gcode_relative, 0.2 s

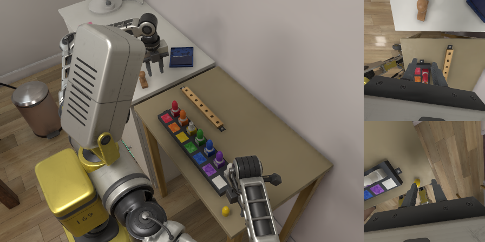R 318 -256 100, 0 -1 -100, -22 -97 0, 37. L 392 348 170, 0 0 -100, 97 -24 0, 37. Base. Camera 1 -517 962, 32 56 -76, 83 -55 -6

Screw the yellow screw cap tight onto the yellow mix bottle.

T1 G91 G1 X-9.6 Y19.7 Z-16.1 A0.4 B0.1 C22.4 S36.9
